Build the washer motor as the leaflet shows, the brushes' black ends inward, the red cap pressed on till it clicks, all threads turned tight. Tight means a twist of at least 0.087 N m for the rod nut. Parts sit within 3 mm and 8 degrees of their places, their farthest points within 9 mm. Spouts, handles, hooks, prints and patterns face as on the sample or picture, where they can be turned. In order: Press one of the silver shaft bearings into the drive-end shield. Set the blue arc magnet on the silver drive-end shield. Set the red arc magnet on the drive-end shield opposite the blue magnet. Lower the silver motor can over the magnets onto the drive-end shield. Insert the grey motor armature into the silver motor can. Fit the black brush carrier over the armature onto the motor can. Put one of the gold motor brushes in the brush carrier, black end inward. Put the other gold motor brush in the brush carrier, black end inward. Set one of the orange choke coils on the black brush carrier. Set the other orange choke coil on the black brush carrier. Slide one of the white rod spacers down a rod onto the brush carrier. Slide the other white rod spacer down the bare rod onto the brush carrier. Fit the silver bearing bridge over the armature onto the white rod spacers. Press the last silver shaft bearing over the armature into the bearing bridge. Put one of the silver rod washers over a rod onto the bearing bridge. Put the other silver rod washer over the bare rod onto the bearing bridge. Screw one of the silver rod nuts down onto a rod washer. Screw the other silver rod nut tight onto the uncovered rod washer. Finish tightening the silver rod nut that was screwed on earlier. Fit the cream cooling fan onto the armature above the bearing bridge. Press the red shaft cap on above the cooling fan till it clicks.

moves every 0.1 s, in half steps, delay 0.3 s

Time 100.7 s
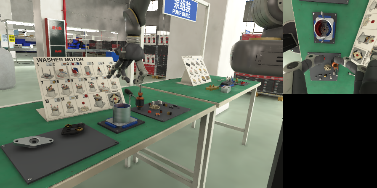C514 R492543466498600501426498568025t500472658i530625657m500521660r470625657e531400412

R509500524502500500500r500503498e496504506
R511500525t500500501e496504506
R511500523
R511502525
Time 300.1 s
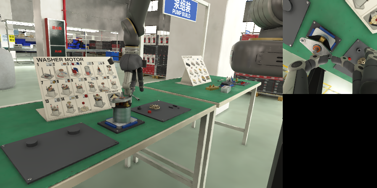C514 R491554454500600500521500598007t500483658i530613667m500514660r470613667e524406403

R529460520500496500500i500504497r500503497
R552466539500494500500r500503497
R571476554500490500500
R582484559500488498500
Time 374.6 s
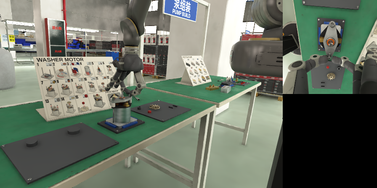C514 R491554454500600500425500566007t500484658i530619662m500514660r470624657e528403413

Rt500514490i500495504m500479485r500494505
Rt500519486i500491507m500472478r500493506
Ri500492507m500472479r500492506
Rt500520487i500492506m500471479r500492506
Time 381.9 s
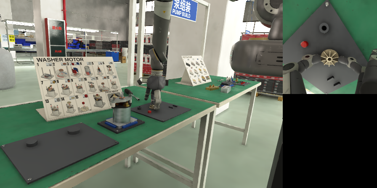C514 R523582499500600500490500599048t500462661i530624657m500534661r470622660e529427450

Rt500501502i500495504m500495498r500499501
Rt500504497i500495504m500495498r500499501
Ri500496503
Ri500495504r500499500
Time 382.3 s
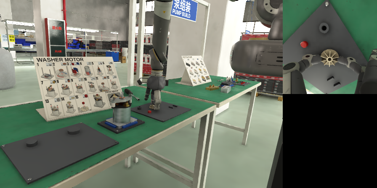C514 R523582499500600501490499599046t500463660i530624658m500532660r470620661e529427450

Rt500503498i500494504
Rt500502499
R500492500i500496502r500496503
R500482500
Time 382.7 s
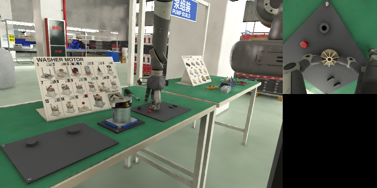C514 R523582499500600500490500599044t500464658i530618662m500532660r470618663e529427450

R500464500
R500446498
R496426494498498500500
R493410490
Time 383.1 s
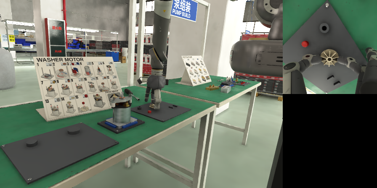C514 R523580499500600500490500599044t500464658i530612666m500532660r470614665e529426449

R487402485500496498500
R483402475e506442432
R472406464500496498500e508446427
R463414454e512450427
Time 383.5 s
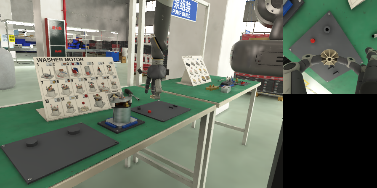C514 R522565498499600500489500599044t500464658i530612666m500532660r470613666e532414442

R457430442498496498500e510458429
R448446431e506468430
R439464421498496500500e500478434
R437480417500496500500
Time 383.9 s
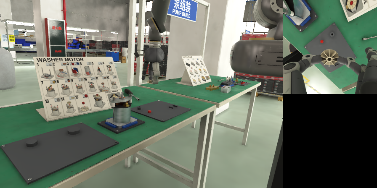C514 R517544490500600501486499599044t500464658i530612666m500532660r470613666e535401426

R437494417
R437502415498496498500
R437506415498496500500
R437510417
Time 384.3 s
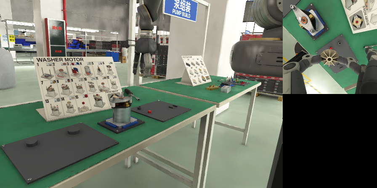C514 R504535474500600500483500599044t500464658i530612666m500532660r470613666e535396411

R444518425500498500500
R452526437500496500500
R470536460
R487540481
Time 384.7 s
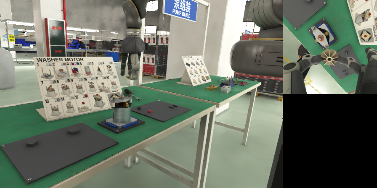C514 R491537455500600500482500598044t500464658i530612666m500532660r470613666e532397400

R496532494
R498518498
R500508500
hold
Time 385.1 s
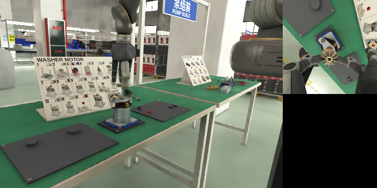C514 R483544445501600500480500598044t500464658i530612666m500532660r470613666e527401396

hold
hold
Ri500501500m500495498
R498500502i500502499r500501499
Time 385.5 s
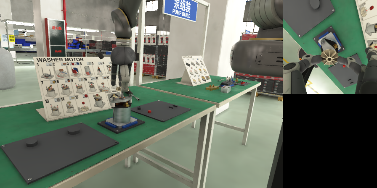C514 R483547445500600500480500598044t500464658i530612666m500532660r470613666e526403397

R498504502i500502499r500502499
R500510502r500502498
R500512500i500502499
R500510500r500501499
R500510500
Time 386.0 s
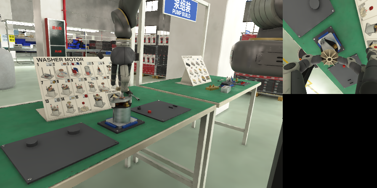C514 R483547445500600500480500598044t500464658i530613666m500532660r470614666e526403397

R502514500
R502518500
R502522500
R502524500
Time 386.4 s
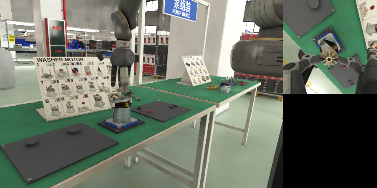C514 R483549446500600500480500598044t500464658i530616664m500531659r470616664e525404398

R502522498
R502522498
R502524500
R502524500
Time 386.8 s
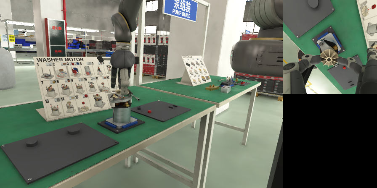C514 R483551446500600500480500598044t500463657i530616664m500531658r470616664e524405398

R502524500
R502522498
R502522498
R502520500
